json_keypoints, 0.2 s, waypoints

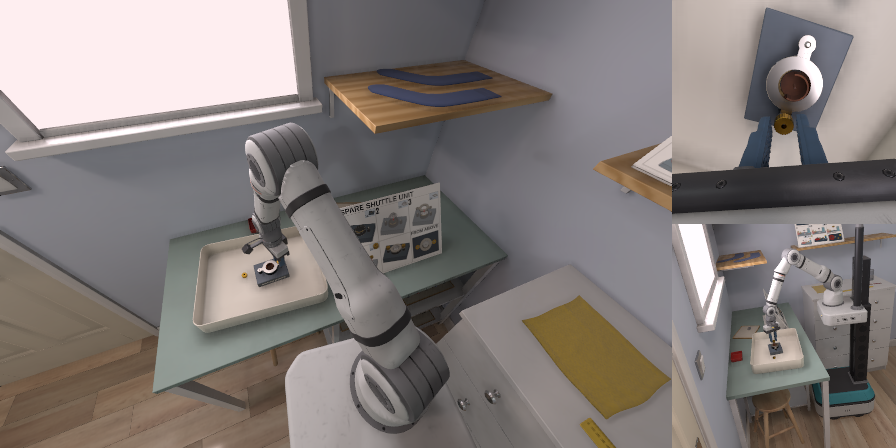R 536 220 70, 0 0 -100, 87 49 0, 25. Base. Head -14 48. Camera 0 131 828, 65 -16 -74, -24 -97 0
{"arm": {"points": [535.6, 219.5, 190.4, 516.4, 209.2, 70.3, 555.3, 230.9, 70.5]}, "base": [0.0, 0.0, 0.000], "head": [-0.242, 0.837]}

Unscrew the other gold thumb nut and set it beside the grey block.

{"arm": {"points": [535.2, 218.9, 190.0, 515.9, 228.7, 69.9, 556.3, 210.1, 70.1]}, "base": [0.1, 0.0, 0.000], "head": [-0.241, 0.836]}
